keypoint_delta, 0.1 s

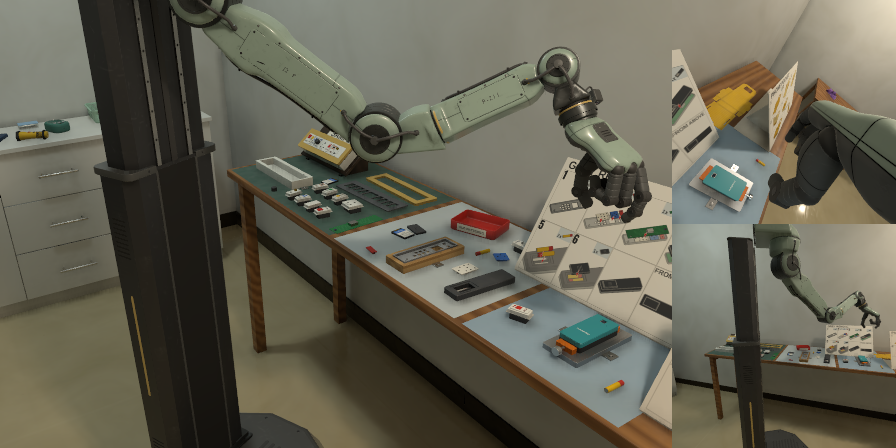R 470 433 1019, 0 100 0, 52 0 -85, 39, tips 19 16 140, 20 97 142, 8 52 90, -14 48 80. Base. Camera 737, -1 40 92, 100 3 0

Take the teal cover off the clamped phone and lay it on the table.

R500522500498500504503500496t500500500i500500500m500500500r500500500 B500500500
